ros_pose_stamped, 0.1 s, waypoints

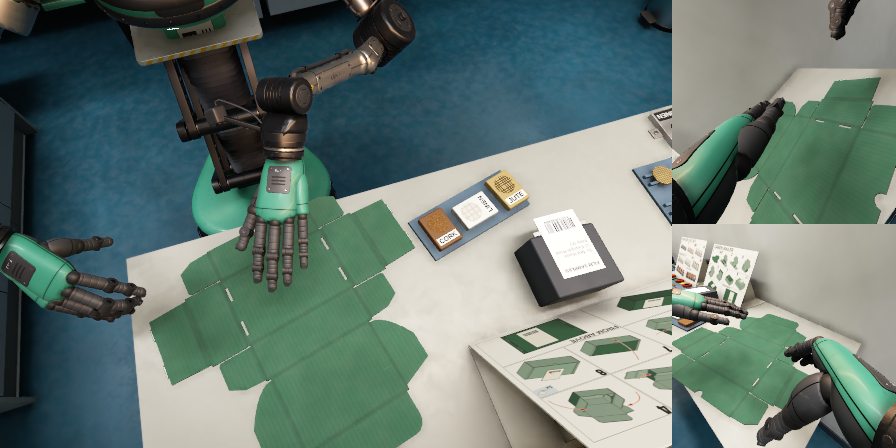R 577 -178 1009, -11 55 -83, 91 39 13, 96, tips 15 -12 123, 21 106 124, 4 106 125, -13 107 122, -28 104 102. L 576 62 967, 20 -7 -98, -91 36 -21, 30, tips 56 -103 75, 27 -144 96, 4 -153 102, -18 -145 97, -40 -121 88. Base. Camera 844 94 1565, -39 10 -92, 29 96 -2
right_pose: {position: {x: 0.5768, y: -0.1775, z: 1.0092}, orientation: {x: -0.512, y: -0.807, z: -0.212, w: 0.204}}
right_gripper: {position: 0.0960}
right_thumb: {thumb_x: 0.0150, thumb_y: -0.0121, thumb_z: 0.1231}
right_index: {index_x: 0.0211, index_y: 0.1057, index_z: 0.1242}
right_middle: {middle_x: 0.0040, middle_y: 0.1063, middle_z: 0.1253}
right_ring: {ring_x: -0.0125, ring_y: 0.1067, ring_z: 0.1216}
right_little: {little_x: -0.0281, little_y: 0.1044, little_z: 0.1022}
left_pose: {position: {x: 0.5765, y: 0.0623, z: 0.9665}, orientation: {x: -0.557, y: 0.824, z: -0.085, w: 0.061}}
left_gripper: {position: 0.0303}
left_thumb: {thumb_x: 0.0558, thumb_y: -0.1034, thumb_z: 0.0748}
left_index: {index_x: 0.0269, index_y: -0.1440, index_z: 0.0964}
left_middle: {middle_x: 0.0042, middle_y: -0.1534, middle_z: 0.1019}
left_ring: {ring_x: -0.0176, ring_y: -0.1446, ring_z: 0.0974}
left_little: {little_x: -0.0396, little_y: -0.1208, little_z: 0.0880}
base: {forward: 0.0000, left: 0.0000, turn_left: 0.000}

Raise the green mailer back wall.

right_pose: {position: {x: 0.5759, y: -0.1770, z: 1.0082}, orientation: {x: -0.512, y: -0.808, z: -0.210, w: 0.202}}
right_thumb: {thumb_x: 0.0149, thumb_y: -0.0120, thumb_z: 0.1231}
left_pose: {position: {x: 0.5802, y: 0.0402, z: 0.8765}, orientation: {x: -0.551, y: 0.822, z: -0.117, w: 0.081}}
left_gripper: {position: 0.0301}
left_thumb: {thumb_x: 0.0558, thumb_y: -0.1035, thumb_z: 0.0745}
left_index: {index_x: 0.0270, index_y: -0.1441, index_z: 0.0962}
left_middle: {middle_x: 0.0048, middle_y: -0.1532, middle_z: 0.1021}
left_ring: {ring_x: -0.0173, ring_y: -0.1447, ring_z: 0.0979}
left_little: {little_x: -0.0402, little_y: -0.1229, little_z: 0.0852}
base: {forward: -0.0002, left: -0.0005, turn_left: 0.000}
